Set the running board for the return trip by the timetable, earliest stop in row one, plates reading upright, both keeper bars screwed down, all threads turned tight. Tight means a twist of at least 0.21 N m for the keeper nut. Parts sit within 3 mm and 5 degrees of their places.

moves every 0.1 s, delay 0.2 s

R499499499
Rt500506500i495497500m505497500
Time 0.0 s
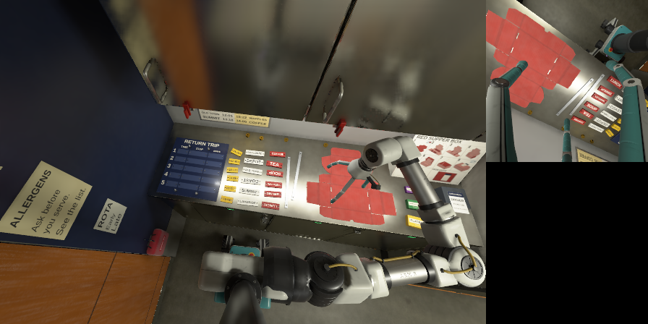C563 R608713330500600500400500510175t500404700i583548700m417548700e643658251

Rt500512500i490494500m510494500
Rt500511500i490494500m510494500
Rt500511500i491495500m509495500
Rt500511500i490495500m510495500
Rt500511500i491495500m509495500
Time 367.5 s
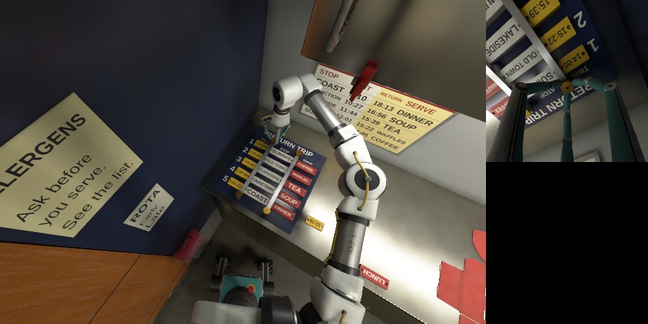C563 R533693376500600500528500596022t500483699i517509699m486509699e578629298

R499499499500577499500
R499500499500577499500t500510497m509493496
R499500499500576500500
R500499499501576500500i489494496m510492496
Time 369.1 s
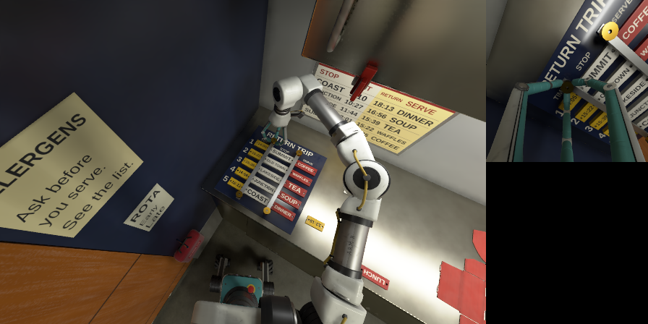C563 R533693376500600500436500423022t500484699i516509699m485509699e576622296

R499499498500576500500t500508498i491494497m509492497
R499499499500576500500e493494501
R499499499500576500500
R499499499500576500500
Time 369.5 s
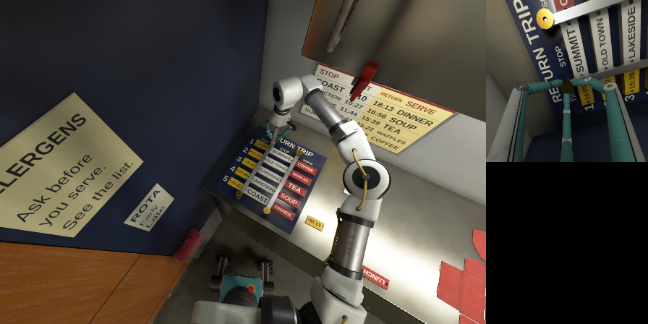C563 R533693376500600500400500501022t500483700i516509699m485508699e575619296

R499500499500563500500
R499499499500540500500
hold
hold
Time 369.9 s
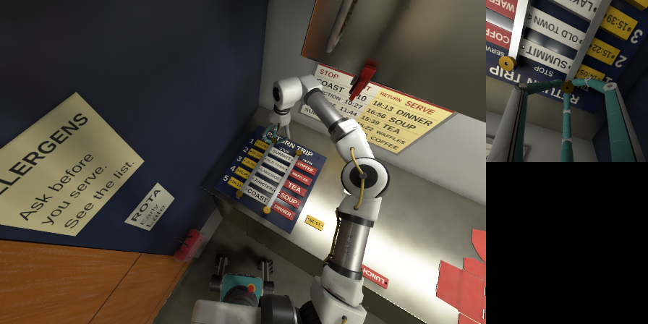C563 R533694377500600500431500573022t500483700i517509699m485508699e574617296

hold
hold
Rt500507498i492496498m507493497
R499499499500496500500t500502499i497499499m502498499
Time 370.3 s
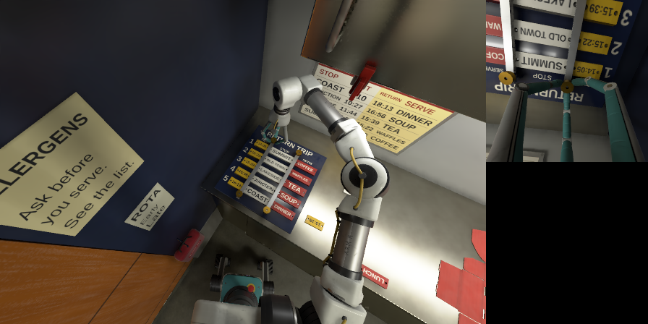C563 R533694376500600500439500579022t500483700i517509699m485508699e574617296

R499499499500476500500t500499500i501500500m499500500
R499499499500452500500t500499500i501500500m499501500
R499499499500434500500t500498500i502501500m499501500
R499499499500427500500t500498500i502501500m498502500
R499499498500425500500t500497500i503502500m497502500
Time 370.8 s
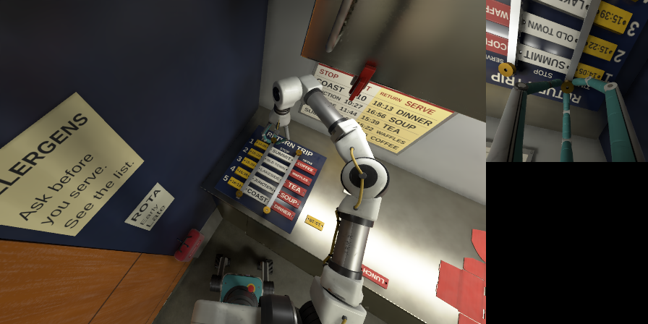C563 R533694376500600500416500555026t500481700i518509700m483509699e574619296

R499499499500424500500t500497500i501500500
R499498499500424500500i500501500e500507502
R499499499500424500500
R499499499500424500500
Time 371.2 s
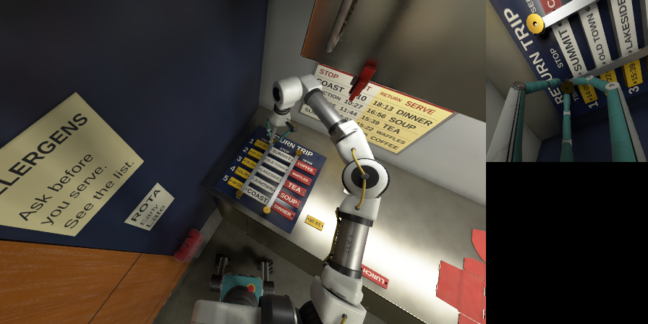C563 R533694376500600500404500471032t500477700i520511700m481511699e575621297

R499498499501424500500
R499498499501424500500
R499499498500424500500
R499499498500424500500
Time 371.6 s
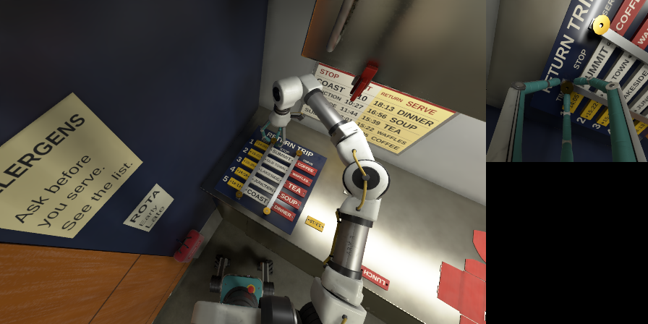C563 R533693376500600500472500404033t500477700i520512700m480511699e576622296

R499499499500424500500
R499499499500423500500e499506502
R499499499500423500500
R498498498500424500500
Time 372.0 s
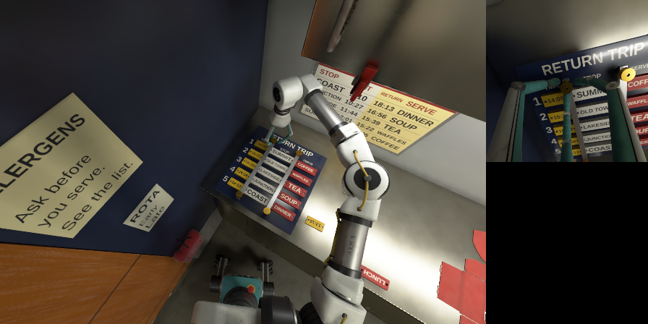C563 R533693375500600500548500412033t500477700i520512700m480511699e577625297

R498498499500424500500
R499499499500424500500
R499499499500424500500
R499499499500424500500
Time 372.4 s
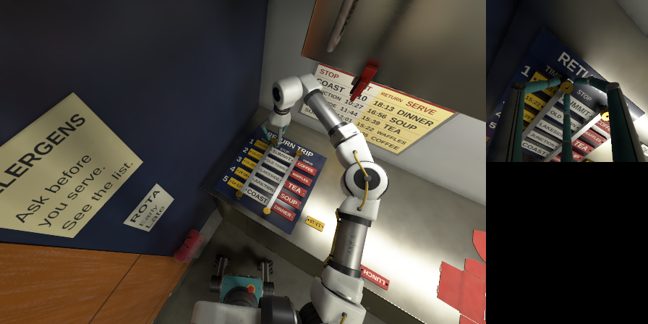C563 R533693376500600500598500482033t500477700i520512700m480511699e577626298

R499499498500424500500e500505501
R499499499500424500500
R499499499500424500500
R499499499500424500500
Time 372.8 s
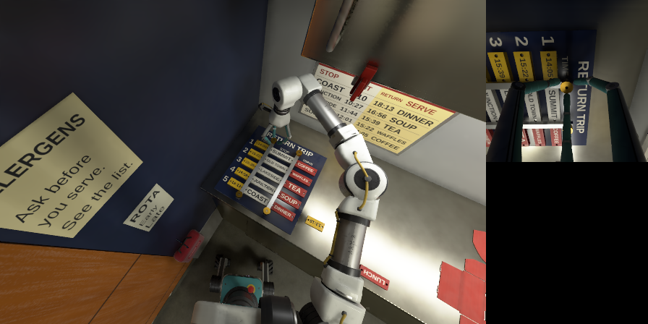C563 R533693376500600500576500565033t500477700i520512700m480511699e577628298

R499499499500428500500
R499498499500448500500
hold
R499498499500489500500
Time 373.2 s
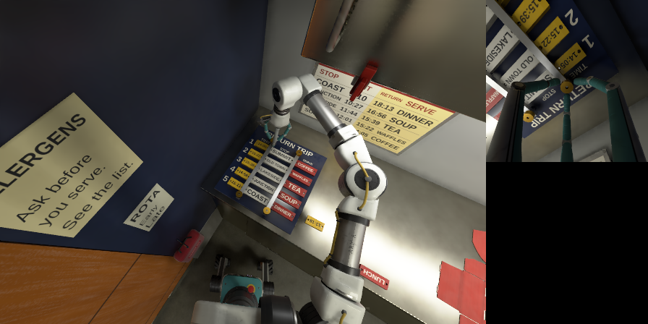C563 R533694376500600500501500600033t500477700i520512700m480511699e578629298

R499499498
hold
hold
R499499499t500506500i496497500m504498500
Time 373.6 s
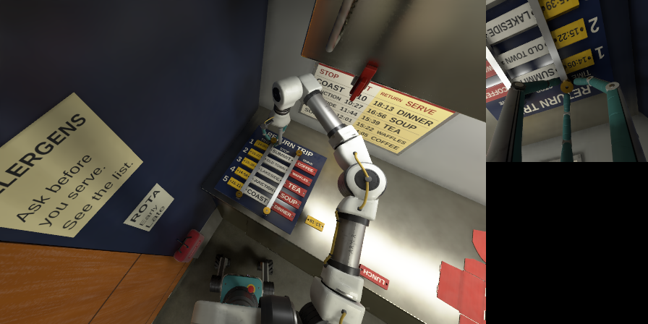C563 R533693376500600500485500599033t500477700i520512700m480511699e578630298

hold
Rt500506500i496497500m504498500
Rt500501499i495498500m504498500
Ri499500500m504498500
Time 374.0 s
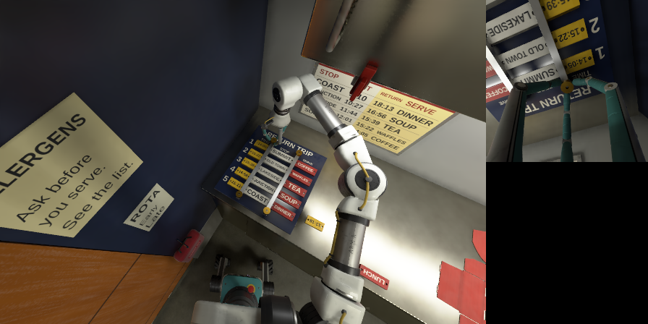C563 R533693376500600500485500599024t500481700i516509700m484509700e578630299

Rt500506498i496498498m504498498
Rt500511497i491495496m508495496
Rt500513496i487492495m511494495
R499499499500513500500t500510498i489494497m509495497
R499499499500535500500t500509498
R499499499500556500500i489493496m509494497e498498500
R499499500500567500500t500510497i488493496
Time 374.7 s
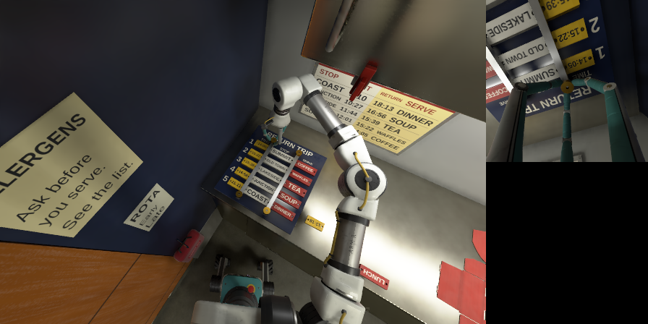C563 R533694376500600500493500600022t500483700i516509699m486509699e578630299

R499499500500571500500i487493496m510493497
R499499500500572500500t500511497
R499499499500572500500t500512496i486493495m512493496
R499500499500572499500t500513496i486492495m513493495e496495500
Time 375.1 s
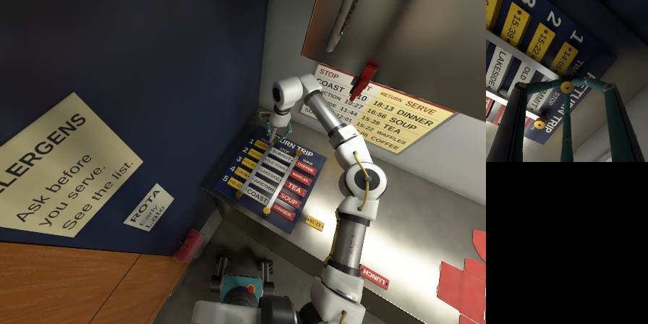C563 R533693376500600500563500578022t500482700i516508699m485508699e578628298

R500500499500572499500m514493495
R500499499500573499500
R500499500500573500500
R500499500500573500500
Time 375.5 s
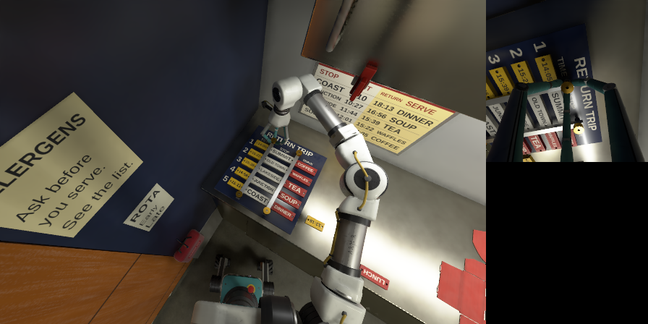C563 R533693376500600500600500505021t500483699i515509699m485508699e577626298

R500499499500572500500
R500499499500572499500
R500499499500560499500
R500499499500538499500
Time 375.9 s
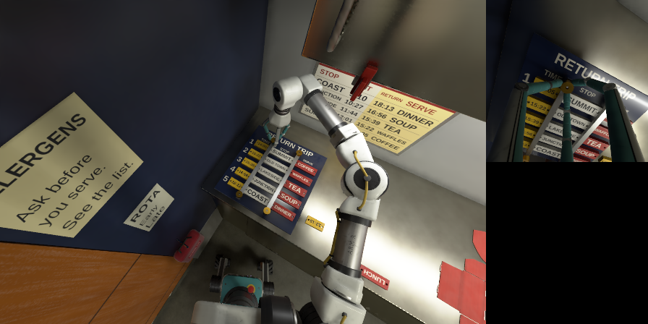C563 R533693376499600500570500429022t500483699i515508699m485509699e577625297

Rm512490495
Ri485496495m511488495
hold
hold
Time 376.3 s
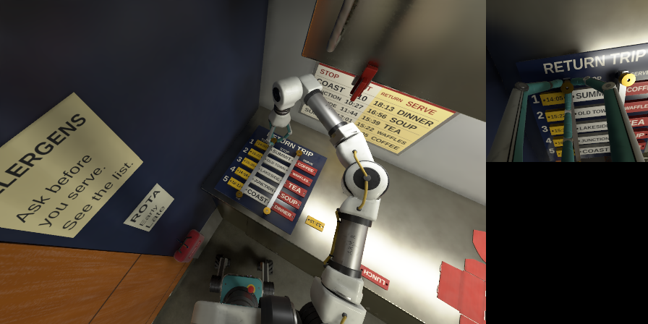C563 R533694376500600500534500406021t500483699i516506699m486511699e577624297

R499499499500513500500t500515495i481495493m516485492
R499499499500525500500t500524491i470489487m527479486
R499499499500531500500t500529489i464485483m533475482
R499499499500530500500t500528489i464486483e497497499
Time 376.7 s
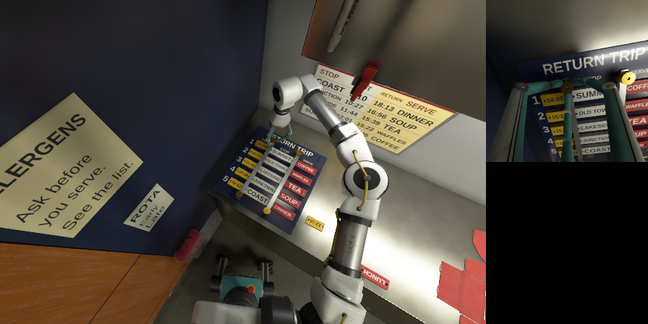C563 R533694376500600500526500404020t500484699i515506699m486510699e577624297

R499499499500526500500i463486483m533473481
R499499499500522500500i463487483m532473482
R499499499500518500500
R499499499500515500500
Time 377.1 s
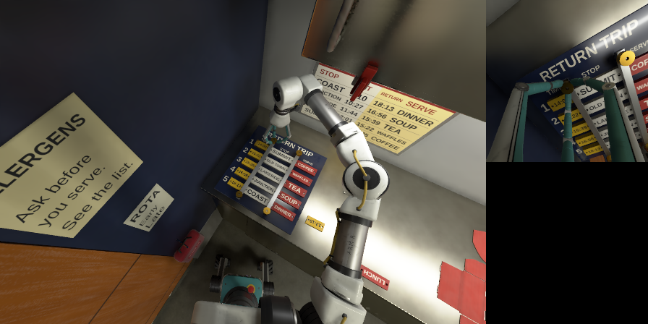C563 R533694376500600500493500400019t500485699i515506699m486511699e576623297

R499498499500513499500i462488483m531471482
R499498499500511499500i461489482m530470481
R499499499501510499500
R499499499501509500500i460491482m530469481
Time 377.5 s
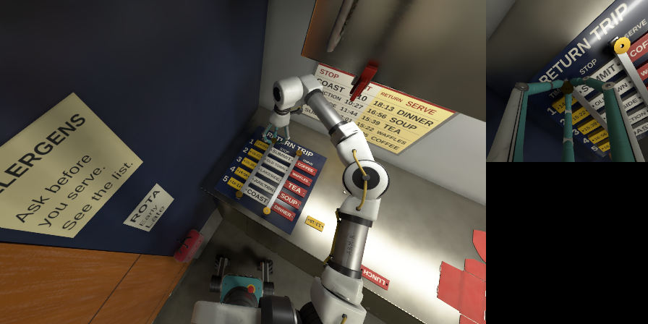C563 R533694376500600499476499403019t500485699i515505699m487511699e576623297

R499498499500508500500
R499498499500508500500
R499499499500508500500i460492482m529468481
R499498499500508500500
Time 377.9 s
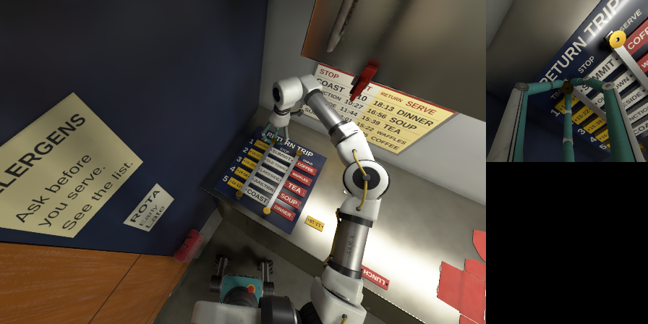C563 R533694376500600500467500406019t500485699i515506699m487511699e576622297

R499499499500508500500i459493483m529467481
R499499499500508500500
R499498499500508500500
R499498499500508500500i459494483m529466481
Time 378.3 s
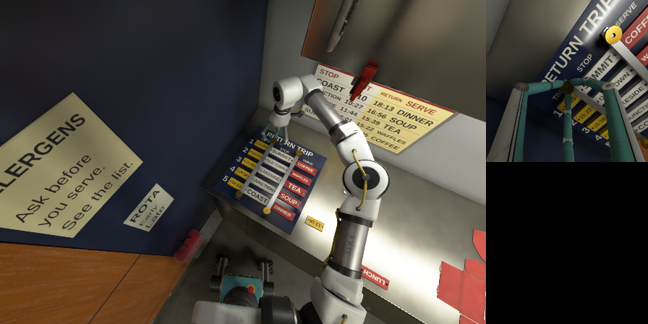C563 R533694376500600500459499409019t500485698i515506699m486511699e576622297

R499499499500508499500
R499499499501508499500t500526490i459495483
R499499499501508500500
R499498500500508500500i459496483m528465480
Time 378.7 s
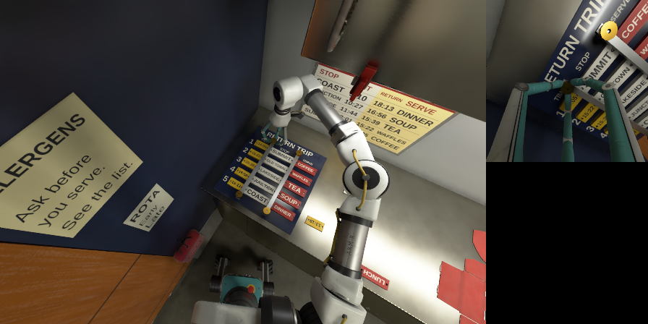C563 R533694376500600499451499413019t500485698i514506699m486511699e576622297

R499499500500509500500
R498499500500509500500i459497483m528464480
R498498499500509500500
R499499499500508500500
